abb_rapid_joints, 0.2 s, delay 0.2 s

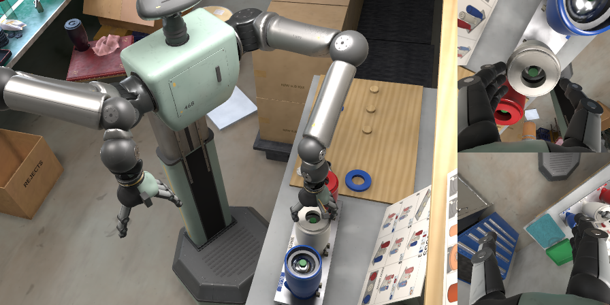R joints -2 135 22 124 -74 47 51, 383 -352 1367, -1 0 -100, 0 100 0, 126, tips 0 -75 145, 23 74 147, 0 74 147, -23 74 147. L joints 104 16 -128 100 -55 8 -125, 504 92 1027, 0 0 -100, -44 -90 0, 93, tips 0 55 145, 23 -53 146, 0 -56 147, -23 -54 146. Torso joints 919. Base. Camera 1053 -482 2300, -56 32 -76, 62 78 -12
T_ROB_R: MoveAbsJ [-1.6,135.4,22.1,123.8,-74.0,46.6,50.5], vmax, fine, tool0;
T_ROB_R: g_MoveTo 126.1;
T_ROB_R: Set_thumb [0.0,-75.3,145.1];
T_ROB_R: Set_index [23.0,73.7,146.7];
T_ROB_R: Set_middle [0.0,73.7,146.7];
T_ROB_R: Set_ring [-23.0,73.7,146.7];
T_ROB_L: MoveAbsJ [103.6,16.4,-127.8,99.8,-54.7,7.6,-124.6], vmax, fine, tool0;
T_ROB_L: g_MoveTo 93.0;
T_ROB_L: Set_thumb [0.0,55.0,144.6];
T_ROB_L: Set_index [23.0,-53.1,146.4];
T_ROB_L: Set_middle [0.0,-55.7,146.6];
T_ROB_L: Set_ring [-23.0,-53.8,146.4];
Set_torso [918.5];
Set_base [0.0,0.0,0.0];

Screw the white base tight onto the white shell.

T_ROB_R: Set_index [23.0,73.6,146.8];
T_ROB_R: Set_middle [0.0,73.6,146.8];
T_ROB_R: Set_ring [-23.0,73.6,146.8];
T_ROB_L: MoveAbsJ [98.3,19.6,-119.8,98.4,-62.1,4.2,-80.6], vmax, fine, tool0;
T_ROB_L: g_MoveTo 67.5;
T_ROB_L: Set_thumb [0.0,45.8,144.7];
T_ROB_L: Set_index [23.0,-35.5,146.4];
T_ROB_L: Set_middle [0.0,-36.9,146.5];
T_ROB_L: Set_ring [-23.0,-36.2,146.4];
